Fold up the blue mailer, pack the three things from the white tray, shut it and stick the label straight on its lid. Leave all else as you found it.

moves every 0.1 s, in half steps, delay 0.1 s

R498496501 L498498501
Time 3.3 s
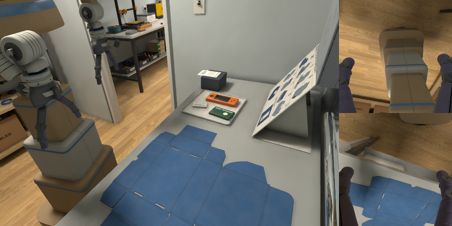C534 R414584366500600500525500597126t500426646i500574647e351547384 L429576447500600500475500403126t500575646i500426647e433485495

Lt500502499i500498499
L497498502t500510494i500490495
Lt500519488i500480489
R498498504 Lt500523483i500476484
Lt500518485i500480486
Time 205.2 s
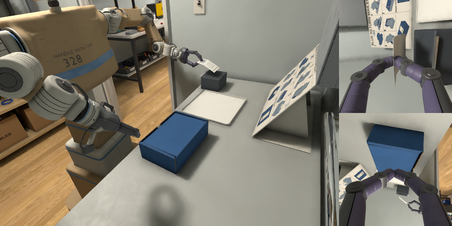C534 R468589359546578543419517556000t500491645i500504646e380527325 L535594515574514435489599508000t500504645i500493646e458542585

L492480375500506500500
L486486376e553528457
R498496501i500497498 L481490381
R504498503 L478492378
R511500506501500502500 L474496373
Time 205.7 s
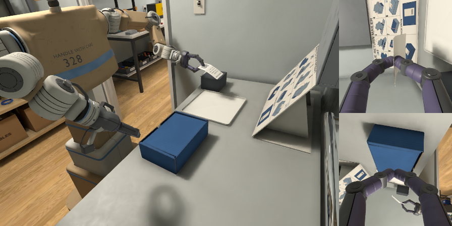C534 R468589359546578543419517556000t500491645i500504646e380526325 L532591483573514433489599508000t500504645i500493646e471550574

R525502510502500504500 L471494372
R537504513504500505500 L466494370e553554402
R549506519505500506500 L459496376e545554395
R554508521506500508500 L450498380e534556389
R560508525507502510500 L445500382e520560382
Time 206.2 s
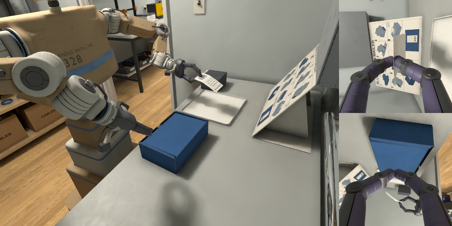C534 R480591363541578547418509556000t500491645i500504646e393527330 L522591447572514432489599508000t500504645i500493646e483564549

R565508525507502510500 L441502384e504562377
R567510526504500509500t500502499 L437504384e490560370
R562508524504500509500 L435508385e476554370
R536504516 L433510390e465546375
R511500506 L435510400e458536387
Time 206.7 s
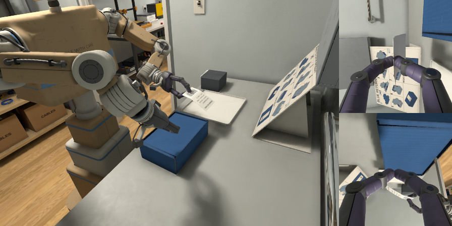C534 R495594369535579551418500557000t500491645i500504646e413527344 L506594417572514433488599508000t500504645i500493646e479579516

R498498501 L436510411e456528401
R496496502 L440508420e453520414
L442510428e451516424
L447512439e452512436
L448514445e452512445
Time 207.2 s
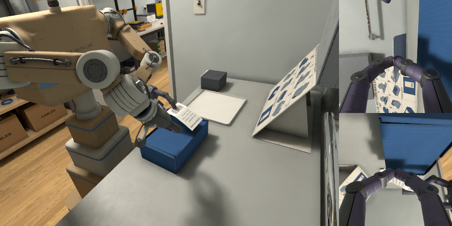C534 R495594368535579550418500557000t500491645i500504646e413527344 L493597398573514433489599508000t500504645i500493646e466585493

L455512457e457508456
L470506474
hold
L497498504
hold
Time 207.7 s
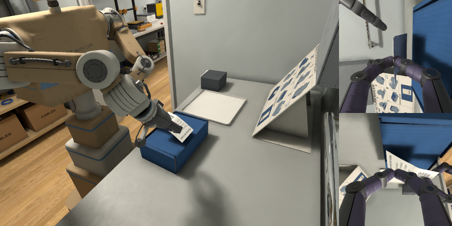C534 R495594368535579550418500557000t500491645i500504646e414527344 L487600392573514433489599508000t500504645i500493646e460586487

hold
hold
hold
R496496506 L501496506
hold
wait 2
